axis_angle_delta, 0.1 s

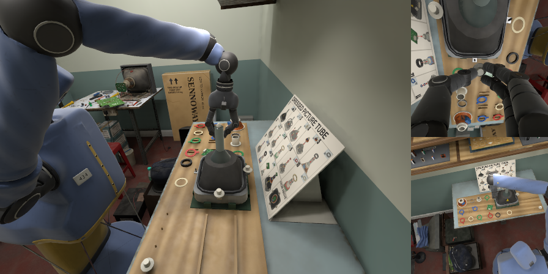R 698 127 162, -12 -1 -99, -99 -3 12, 7, tips 0 -15 175, 15 16 178, -15 14 178. Base. Camera 778 -560 522, -18 86 -48, 98 16 -8

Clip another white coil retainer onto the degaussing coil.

position: 0.8 0.3 -1.5; rotation: 0.30 -0.95 -0.08 0.7; gripper: 0.0; thumb: 0.0 0.6 -0.2; index: 0.0 -0.7 -0.3; middle: 0.0 -0.4 -0.2
base: 0.0 0.0 0.0
